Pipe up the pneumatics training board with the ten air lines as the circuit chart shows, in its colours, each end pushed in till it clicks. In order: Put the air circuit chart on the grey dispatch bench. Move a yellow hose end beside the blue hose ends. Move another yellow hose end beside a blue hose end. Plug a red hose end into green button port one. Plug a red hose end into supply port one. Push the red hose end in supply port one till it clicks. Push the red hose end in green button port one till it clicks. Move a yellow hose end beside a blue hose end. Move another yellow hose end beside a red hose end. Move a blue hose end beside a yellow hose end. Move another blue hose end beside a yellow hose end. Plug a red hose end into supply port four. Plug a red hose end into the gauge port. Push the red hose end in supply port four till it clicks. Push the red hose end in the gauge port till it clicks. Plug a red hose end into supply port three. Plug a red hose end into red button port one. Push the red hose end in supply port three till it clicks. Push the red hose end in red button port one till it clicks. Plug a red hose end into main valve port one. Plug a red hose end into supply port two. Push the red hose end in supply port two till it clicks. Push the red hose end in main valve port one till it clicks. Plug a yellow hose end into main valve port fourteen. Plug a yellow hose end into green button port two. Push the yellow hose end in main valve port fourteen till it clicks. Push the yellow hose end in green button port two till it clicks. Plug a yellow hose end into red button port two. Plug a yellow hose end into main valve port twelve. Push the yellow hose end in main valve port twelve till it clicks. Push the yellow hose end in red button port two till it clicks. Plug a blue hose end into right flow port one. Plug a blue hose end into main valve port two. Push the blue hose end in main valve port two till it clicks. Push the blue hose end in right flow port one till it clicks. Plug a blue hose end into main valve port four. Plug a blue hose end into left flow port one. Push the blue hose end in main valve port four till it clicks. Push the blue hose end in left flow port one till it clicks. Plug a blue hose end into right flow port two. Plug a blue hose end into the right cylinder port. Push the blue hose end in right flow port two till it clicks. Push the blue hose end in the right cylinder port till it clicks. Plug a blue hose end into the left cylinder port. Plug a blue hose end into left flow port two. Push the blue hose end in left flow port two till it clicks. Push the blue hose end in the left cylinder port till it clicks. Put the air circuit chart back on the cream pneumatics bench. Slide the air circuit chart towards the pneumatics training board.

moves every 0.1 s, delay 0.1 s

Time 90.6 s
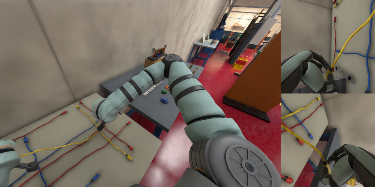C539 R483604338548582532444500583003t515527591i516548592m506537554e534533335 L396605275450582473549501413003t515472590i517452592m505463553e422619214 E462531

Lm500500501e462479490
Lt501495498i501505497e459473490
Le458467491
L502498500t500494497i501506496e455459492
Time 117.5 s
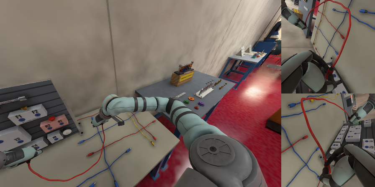C535 R452611334492586551411517457003t515527590i516548591m506538553e546579339 L395611290452585521436483425003t515473591i516452592m505462555e375547200 E462531

L498499498 B502526500
B503535500
B503543501
B503549501
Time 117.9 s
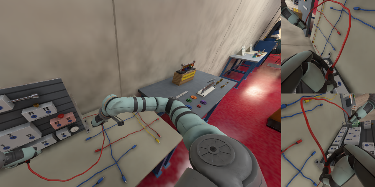C535 R452611334492586551411517457003t515527590i516548591m506538553e545579338 L395611290452585521436483425003t515473591i516452592m505462555e375547199 E462531

B504555500
B505560500
B505564501
B505567501
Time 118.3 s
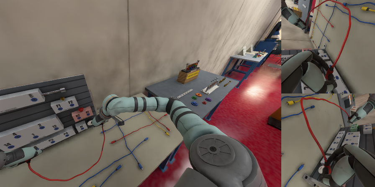C535 R452611334492586551411517457003t515527590i516548591m506538553e545579339 L395611290452585521436482425003t515473591i516452592m505462555e375547199 E462531

B505568501
B505568501
B505567501
B505565500
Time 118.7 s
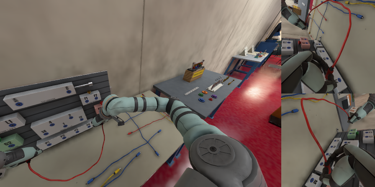C535 R453611335492586551411517457003t515527590i516548591m506538553e547579339 L395612291452585521436483425003t515473591i516452592m505463555e376547200 E462531

B504561500
B504556501
B504550501
B503543500
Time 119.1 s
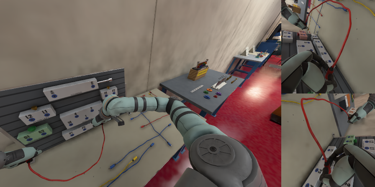C535 R453611335492585551411518457003t515527590i516548591m506538553e547579340 L396612291453585521436483425003t515473591i516452592m505462555e377547201 E462531

B503536500
B502528500
B501519500
B501510500
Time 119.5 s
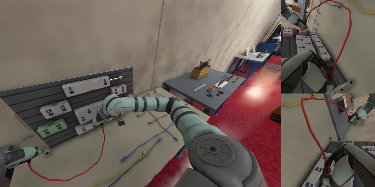C535 R453611335492585551411518457003t515527590i516548591m506538553e548579340 L396612291453586521436483425003t515473591i516452592m505462555e377547201 E462531

L504498500500500501500
hold
hold
hold
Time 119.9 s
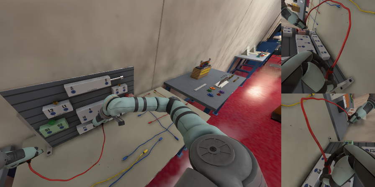C535 R453611335492586551411517457003t515527590i516548591m506538553e546579339 L396611291452585521436482425003t515473591i516452592m505462555e376547200 E462531

hold
hold
Le499516498
L502498500e499533495
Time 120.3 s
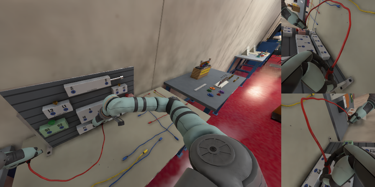C535 R453611335492586551411517457003t515527590i516548591m506538553e546579339 L395611291452585521436483425003t515473591i516452592m505463555e376547200 E462531

Li501505497e500538494
Le502539495
Lt501496498e505543497
Lt501495498i501506497m500500499e508545499
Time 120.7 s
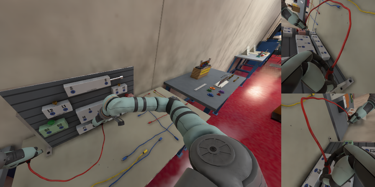C535 R453611334492586551411517457003t515527590i516548591m506538553e546579339 L396611290452585521436483425003t515473591i516452592m505462555e376567197 E462531

Lt501494498e511547501
Lt501493497i501507496e515549504
Lt500492497i501508496m500500499e520549508
Le525549511
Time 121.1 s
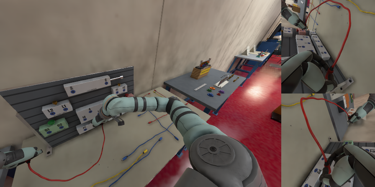C535 R453611334492586551411517457003t515527590i516548591m506538553e546579339 L395611290453585521436483425003t515473590i516452592m505462554e381583197 E462531

Le524541513
hold
hold
Lt501494497i502506496
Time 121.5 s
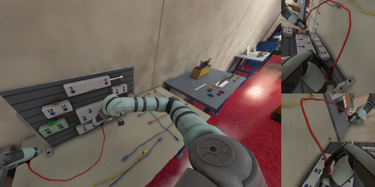C535 R453611334492586551411517457003t515527590i516548591m506538553e546579339 L395612290452585521436483425003t515473591i515452592m505462553e389599200 E462531

Lt501496499i501504498
Ri501492495 Lm500500501
R498502498t502513494i502487492m500500501 L501500500501501501500t500493497i500507496
R494506497501498500500t503518490i504483487 L500503502501503501500t500490495i501509494
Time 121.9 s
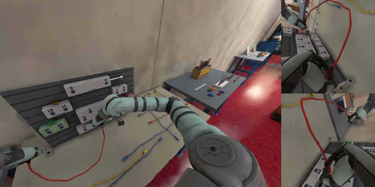C535 R453611334492586551411517457003t515527590i515548591m506538553e546579339 L395612290452585521436482425003t515473591i516452592m505463553e389598200 E462531

R488514496501497501500 L498507503501505501500e506509501
R481522494502496501500t503519490i504482487m500500499 L497512505502508502500i502510495m500500499
R475527492502494501500 L496515507503509502500t501490496
R472530491502493502500t502518490 L496515508503510503500
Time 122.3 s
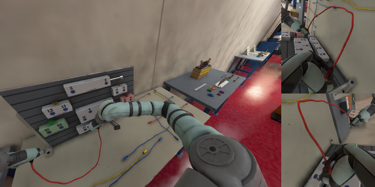C535 R444621332488585552414518452002t516528590i515547591m506538553e539586336 L394617293453583529428483432003t515473591i515452592m505463553e392603200 E462531

R471531491503493502500 L495514508502509503500i502510494
R472531491503493502500 L495512509502507502500t501488494i502512492
R474530494503494502500 L494510510502504501500t501490495i502510494
R476527499502495502500 L493507510
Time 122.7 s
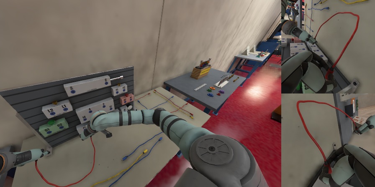C535 R431635329481582554419518444002t516528590i515547591m506538552e529594330 L391623298454581537422483440002t515472591i517453592m505463553e394605201 E462531

R480521506501496502500 L493505509500501500500
R484515511501497501500 L494505508500501500500
R489510511501498501500 L496504507
R494506509 L498502504501501501500
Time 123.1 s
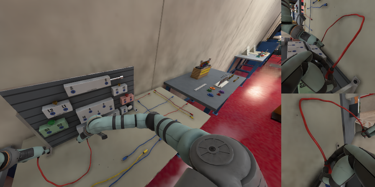C535 R423643333478581554422518440002t516528590i515547591m506538552e522595327 L388626302454581537421483441003t515472591i517453592m505463553e395605205 E462531

R497502505501499501500 L500499502
L501498500
hold
hold
R500498503498499498500
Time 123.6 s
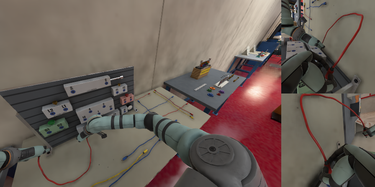C535 R422644334477581554422518440002t516528590i515547591m506538552e521595327 L388627303454580538421483441003t515472591i517453592m505463553e395606205 E462531

R498498507495498496500
R497499511493497495500
R496499512493497495500
R496498510496498496500
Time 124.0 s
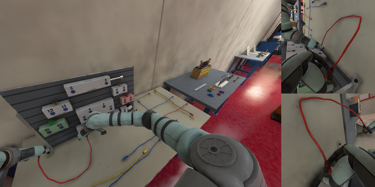C535 R421645337479585548425517437002t516528590i515547591m506538552e518592327 L388627303454580538421483441003t515472591i517453592m505463553e395605205 E462531

R496497507
R498497506500500500500
R499498506
R499498506t501517491i504482486
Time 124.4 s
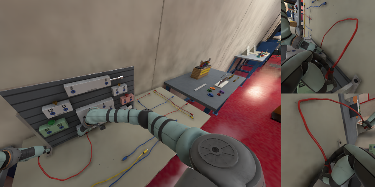C535 R419645341482588544427518434001t516529589i515547591m506538552e514590327 L388627303454580538421483441003t515472591i517453592m505463553e395606205 E462531

R499498506
hold
R500499505
hold
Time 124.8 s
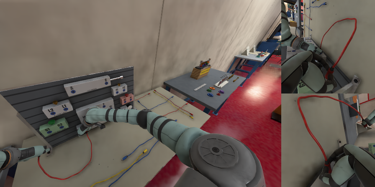C535 R418645342481588544427518434001t516529589i516547591m506538552e512589327 L388626303454580538421483441003t515472591i517453592m505463553e395606206 E462531

hold
Rt500516492i503482487 Lt502490496
R501499502t500508497i501490495
R501498501t500499500i500499500
R501498501i500501500
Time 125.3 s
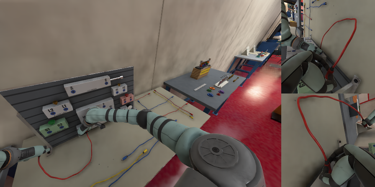C535 R418645342481588544427518434002t516528589i516547591m506538552e512590327 L387626303454580538421483441003t515472591i517453592m505463553e395606206 E462531

R502499501t500499500i500502500
R502499499t500499500i500502500
R502498498499501503500t500497501i500503500
R505498496499503509500t498494500i499506499m500499504
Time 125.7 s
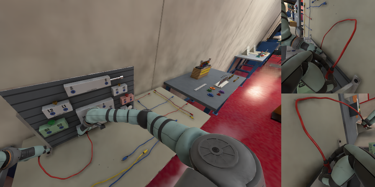C535 R419645342481588544426518435005t516526590i516550592m506538552e513589326 L388627303454580538421483441003t515472591i517453592m505463553e395605205 E462531

R507498492499505515500t498496500m500499505
R508499492498505516500t499499500i499504500
R506498494498503513500m499500505
R503498496499502508500m499500505
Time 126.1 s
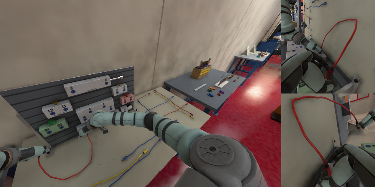C535 R420644339467583544420500440012t515522590i515556591m506537557e525597327 L388626302454580538421483441003t515472591i517453592m505463553e395606205 E462531

R501499498500501503500
hold
Rm500500501
Rt500503500i500497500
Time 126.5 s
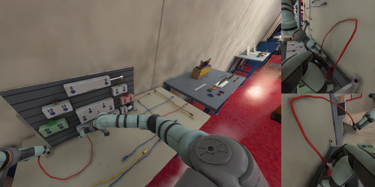C535 R421644339464582544420497440011t515523590i515556592m505537562e526598326 L388627303454580538421483441003t515472591i517453592m505463553e395605205 E462531

R502498499t500505500i501495500
R503498498
R502498498i501495500
R501497499i500495500
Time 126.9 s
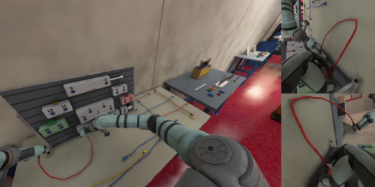C535 R421644338464582544420496440004t515527590i515552592m505537562e526598326 L388627303454580538421483441003t515472591i517453592m505463553e395606205 E462531

R500497500t500501500i500495500
R500498501t500502500i500495500
R500499501t500503500i501495500
R499498501t500503500i501495499
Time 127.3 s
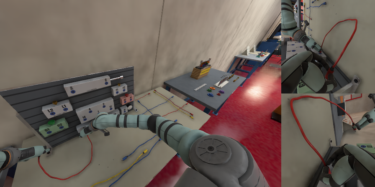C535 R421644339464582544420497440001t515528590i515547592m505537562e526598326 L388627303454580538421483441003t515472591i517453592m505463553e395605205 E462531

Rt500501499i500498499
R499498502t500504497i500496497m500500499
R498498502t500507496i501494496m500500497
R498497502t500508496i501493496
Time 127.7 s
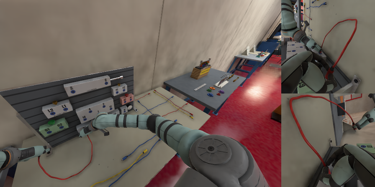C535 R420644339464582544420497440001t515527590i516546591m505537561e525598327 L388626303454580538421483441003t515472591i517453592m505463553e395606205 E462531

R498497502t500509496m500500497
R498497502m500500497
hold
hold
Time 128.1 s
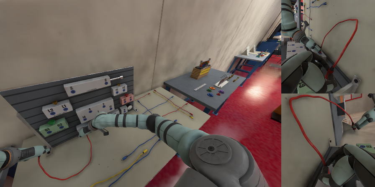C535 R419643339464582544420497440001t516527590i516545591m505537558e524598327 L387626303454580538421483441003t515472591i517453592m505463553e395606206 E462531

Rm500500498
hold
hold
Rm500500498
R499499503
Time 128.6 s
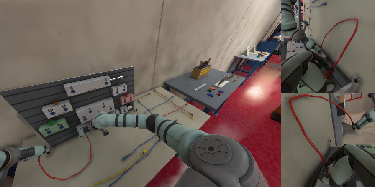C535 R419643339464582544420497440001t516527590i516545591m505537555e524598327 L387626303454580538421483441003t515472591i517453592m505463553e395606206 E462531

R498499505 Lt503490496
R497499507m500501498
R496499509
R496500510
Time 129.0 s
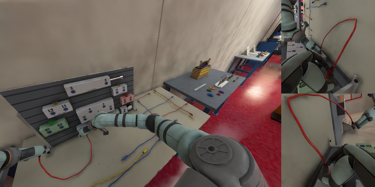C535 R418643341464582544420496440001t517527591i516545590m505538553e523597327 L387626303454580538421483441003t517472591i517453592m505463553e394606206 E462531

hold
R498499507
hold
hold
R499499505t499505498i501497499
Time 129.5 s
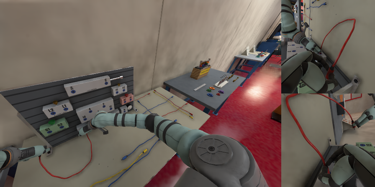C535 R418643341464582544420496440002t517527590i516545590m505538552e522597328 L387626303454580538421483441003t517472591i517453592m505463553e394606207 E462531

R500499504t499500500i500499500
R500499502t500499500i500501500
R501498500t500498500i500502500
R502498499t499497500i499503500
